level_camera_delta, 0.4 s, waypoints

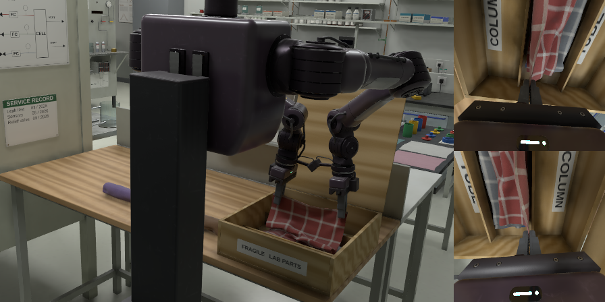R 370 566 1343, 8 100 -5, 51 1 86, 2. L 190 574 1450, -11 99 6, -51 -1 -86, 2. Base. Camera 1544, 1 28 96, 100 -4 0

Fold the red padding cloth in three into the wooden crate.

R501507501501500500498 L501506501500500499498 B500500500
